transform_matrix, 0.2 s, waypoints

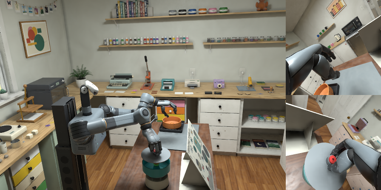R 548 -293 212, 1 3 -100, 59 -81 -2, 25, tips 16 23 123, 25 66 125, 6 64 124, -13 42 57. L 618 184 244, 44 10 -89, -87 -20 -45, 44, tips 16 -17 123, 26 -77 125, 6 -77 125, -15 -77 121. Base. Camera 688 -1488 943, -15 94 -31, 99 15 -5
right matrix: 0.808 0.589 0.013 0.548 0.588 -0.808 0.035 -0.293 0.031 -0.020 -0.999 0.212; gripper: 0.025; thumb: 0.016 0.023 0.123; index: 0.025 0.066 0.125; middle: 0.006 0.064 0.124; ring: -0.013 0.042 0.057
left matrix: 0.221 -0.871 0.438 0.618 -0.975 -0.200 0.096 0.184 0.004 -0.448 -0.894 0.244; gripper: 0.044; thumb: 0.016 -0.017 0.123; index: 0.026 -0.077 0.125; middle: 0.006 -0.077 0.125; ring: -0.015 -0.077 0.121
base: 0.000 0.000 0.000

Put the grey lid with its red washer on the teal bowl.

right matrix: 0.808 0.589 0.015 0.548 0.588 -0.808 0.039 -0.293 0.036 -0.023 -0.999 0.205; gripper: 0.010; thumb: 0.020 0.050 0.115; index: 0.024 0.051 0.120; middle: 0.006 0.052 0.119; ring: -0.013 0.041 0.058
left index: 0.027 -0.077 0.125
